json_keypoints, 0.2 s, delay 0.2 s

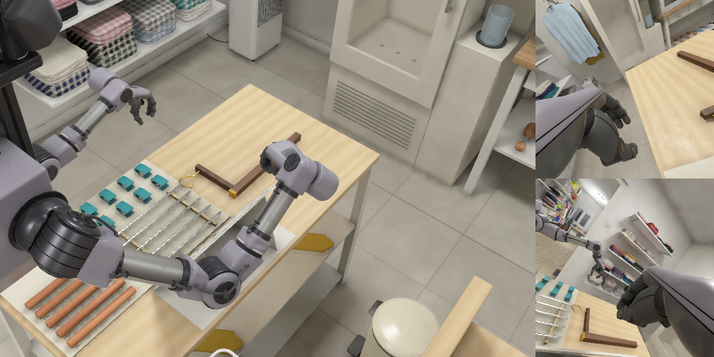R 602 -249 1144, 17 47 -86, 30 81 50, 0, tips 15 44 124, 21 54 126, 5 51 125, -11 40 63, -27 38 56. L 663 293 960, 4 -14 -99, -99 -16 -2, 34, tips 15 -22 124, 23 -71 126, 5 -71 125, -11 -40 66, -27 -38 60. Base. Camera -265 -872 2231, 56 40 -73, 63 -78 5
{"right": {"points": [581.5, -305.8, 1247.4, 599.1, -257.3, 1138.6, 605.1, -241.1, 1148.7], "thumb": [15.1, 43.7, 124.5], "index": [21.1, 54.5, 125.6], "middle": [5.0, 50.6, 125.4], "ring": [-11.4, 40.3, 62.8], "little": [-27.3, 38.4, 56.2]}, "left": {"points": [658.0, 309.4, 1078.5, 636.1, 289.0, 959.2, 689.1, 297.4, 960.1], "thumb": [14.9, -22.2, 124.3], "index": [22.6, -70.5, 125.7], "middle": [5.0, -71.4, 124.8], "ring": [-11.3, -40.2, 65.9], "little": [-27.0, -37.6, 59.7]}, "base": [0.0, 0.0, 0.000]}

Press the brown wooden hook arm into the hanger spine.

{"right": {"points": [642.7, -259.5, 1250.9, 657.7, -225.2, 1136.4, 667.0, -209.3, 1144.2], "thumb": [15.1, 46.8, 123.5], "index": [21.2, 52.0, 124.6], "middle": [5.0, 48.7, 124.5], "ring": [-11.4, 40.3, 62.9], "little": [-27.0, 38.5, 56.1]}, "left": {"points": [666.5, 279.5, 1079.3, 648.1, 262.7, 959.9, 691.4, 268.5, 960.4], "thumb": [14.9, -27.2, 124.3], "index": [21.6, -64.5, 125.7], "middle": [5.0, -67.4, 125.8], "little": [-27.1, -37.7, 60.3]}}
